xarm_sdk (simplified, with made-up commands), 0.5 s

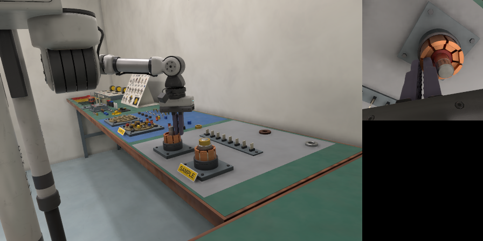R 549 159 73, -1 0 -100, -77 64 1, 5. Base. Camera 224 -599 305, 40 89 -23, 90 -42 -8
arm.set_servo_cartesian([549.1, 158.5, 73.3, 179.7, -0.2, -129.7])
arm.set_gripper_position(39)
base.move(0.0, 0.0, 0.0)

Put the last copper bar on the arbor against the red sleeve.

arm.set_servo_cartesian([553.1, 161.4, 90.6, 179.5, 0.0, -130.7])
arm.set_gripper_position(155)
base.move(-0.1, 0.0, 0.0)
